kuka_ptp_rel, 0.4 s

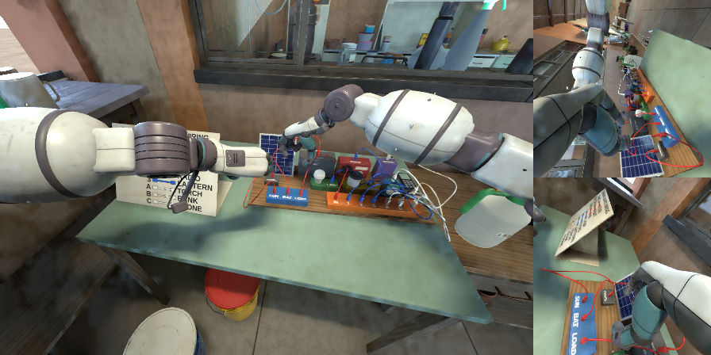R joints 110 35 -80 91 84 -57 -3, 812 -11 174, 0 0 -100, 54 84 0, 39, tips 21 17 145, 22 99 147, 9 54 93. L joints 122 65 -96 138 42 -35 0, 636 96 252, 73 -4 -68, -8 99 -15, 12, tips 21 -35 153, 23 -81 155, 8 -55 93. Torso joints 406. Base. Camera 230 11 585, 75 10 -66, 14 -99 0

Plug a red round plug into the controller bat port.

R: PTP_REL {A1 0.08, A2 0.03, A3 0.10, A4 -0.01, A5 0.12, A6 -0.12, A7 -0.05}
R: GRIP(39.7)
L: PTP_REL {A1 6.81, A2 1.97, A3 -0.44, A4 -1.90, A5 15.60, A6 1.45, A7 -12.13}
L: GRIP(11.6)
